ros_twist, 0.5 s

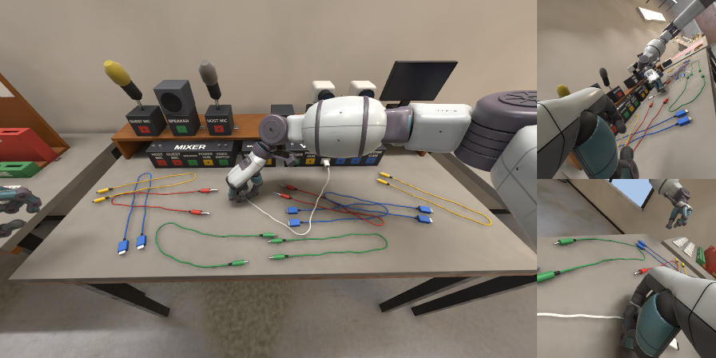R 633 77 0, 0 1 -100, -39 92 1, 0, tips 24 50 134, 28 65 136, 9 56 78. L 489 570 111, 32 -39 -86, -54 67 -50, 14, tips 24 -34 133, 26 -82 136, 8 -54 93. Base. Head 0 45. Camera 247 0 479, 71 0 -71, 0 -100 0

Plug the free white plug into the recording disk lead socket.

right_twist: {linear: {x: 0.000, y: 0.000, z: 0.000}, angular: {x: 0.00, y: 0.00, z: 0.00}}
right_gripper: {position: 0.031}
right_thumb: {thumb_x: -0.010, thumb_y: -0.099, thumb_z: 0.033}
right_index: {index_x: -0.016, index_y: 0.093, index_z: 0.032}
right_middle: {middle_x: 0.000, middle_y: -0.002, middle_z: 0.024}
left_twist: {linear: {x: 0.000, y: 0.000, z: 0.000}, angular: {x: 0.00, y: 0.00, z: 0.00}}
left_gripper: {position: 0.014}
left_thumb: {thumb_x: 0.000, thumb_y: 0.000, thumb_z: 0.000}
left_index: {index_x: 0.000, index_y: 0.000, index_z: 0.000}
left_middle: {middle_x: 0.000, middle_y: 0.000, middle_z: 0.000}
cmd_vel: {linear: {x: 0.000, y: 0.000}, angular: {z: 0.000}}
head: {pan: 0.00, tilt: 0.00}
